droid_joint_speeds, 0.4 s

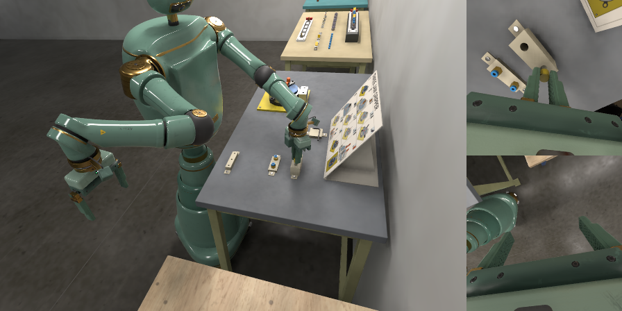R joints 83 17 78 118 39 139 -7, 162 -580 274, 0 0 -100, 0 -100 0, 110. L joints 62 -7 -62 52 83 -113 132, 513 -33 74, 0 0 -100, 71 -70 0, 15. Torso joints 419. Base. Camera 732 -873 805, -40 67 -63, 89 44 -10

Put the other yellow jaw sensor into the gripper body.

[0.00, 0.00, 0.00, 0.00, 0.00, 0.00, 0.00, 0.00, 0.13, 0.07, 0.09, 0.29, 0.35, -0.46, 0.37, 1.00, 0.000, 0.000, 0.000, 0.000]
